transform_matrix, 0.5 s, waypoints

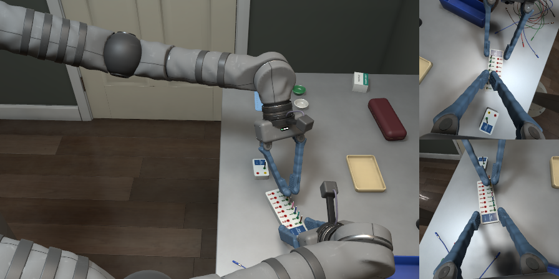R 669 -131 22, -6 67 -74, 100 9 0, 44. L 678 -46 53, 5 -56 -83, -100 -9 0, 1. Camera 387 -575 779, 15 70 -70, 98 -22 -1
right matrix: -0.067 0.996 -0.056 0.669 0.734 0.087 0.673 -0.131 0.675 0.005 -0.737 0.022; gripper: 0.044
left matrix: 0.071 -0.996 0.049 0.678 -0.826 -0.086 -0.556 -0.046 0.559 -0.001 -0.829 0.053; gripper: 0.001

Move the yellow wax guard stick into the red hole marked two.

right matrix: -0.065 0.996 -0.058 0.668 0.739 0.087 0.669 -0.132 0.671 0.001 -0.741 0.015; gripper: 0.034
left matrix: 0.071 -0.996 0.046 0.671 -0.826 -0.085 -0.557 -0.055 0.559 0.002 -0.829 0.061; gripper: 0.000
